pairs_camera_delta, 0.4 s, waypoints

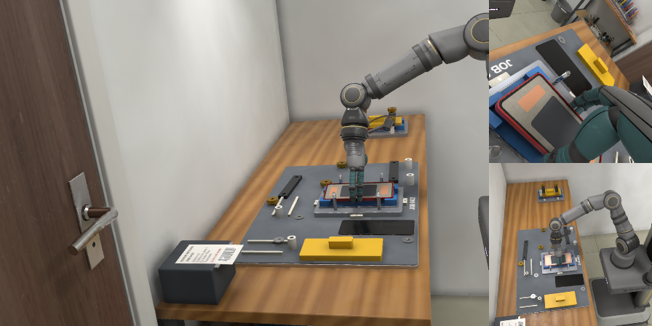R 273 61 1384, 12 88 45, -27 47 -84, 70, tips 13 0 104, 18 82 105, 4 83 105. Base. Camera 1338, -14 -94 -31

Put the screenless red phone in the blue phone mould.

position x=+2 y=+6 z=+3 rotation rx=-5.8 ry=+0.2 rz=+2.1 grip=-15 thumb thumb_x=+1 thumb_y=+24 thumb_z=-1 index index_x=-2 index_y=-19 index_z=+0 middle middle_x=+0 middle_y=-6 middle_z=+0 | base forward=+0 left=+0 turn_left=+0.0
